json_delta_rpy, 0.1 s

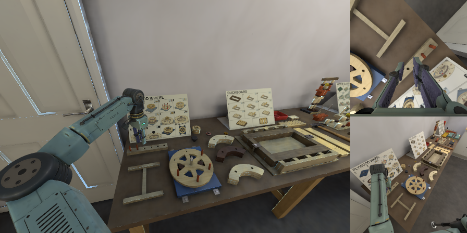R 760 53 114, -1 -1 -100, 76 65 -1, 22. Base. Camera 245 -19 535, 85 -19 -49, -21 -98 0

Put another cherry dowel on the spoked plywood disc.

{"arm": {"position": {"x": 12.2, "y": 10.7, "z": -5.3}}}
